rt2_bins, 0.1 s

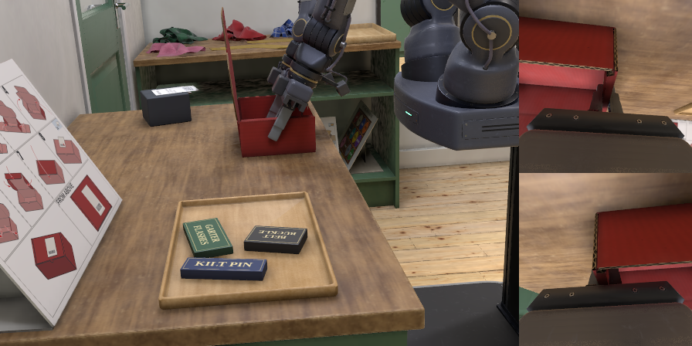R 470 -118 25, 48 -1 -88, 0 100 -1, 9. L 474 117 48, 50 -1 -87, 0 100 -1, 9. Base. Camera 541 1457 407, -2 -95 -31, -100 4 -6

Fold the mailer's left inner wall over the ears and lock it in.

0 127 128 128 128 129 128 234 128 128 121 129 128 128 235 128 128 128
